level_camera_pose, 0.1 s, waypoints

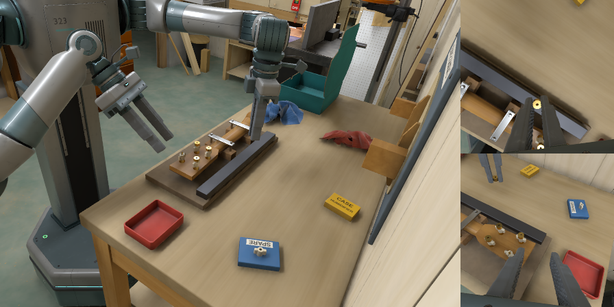R -120 422 657, 65 75 -12, -20 1 -98, 45. L 110 432 747, -1 100 -1, 17 0 -99, 13. Base. Camera 581, 6 56 83, 99 -10 0
R470606414565575488480501402045 L527608437499600499517500401013 B500500500

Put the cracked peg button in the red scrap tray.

R472608424559577476461501408045 L534608438500600500509500400000 B500501500
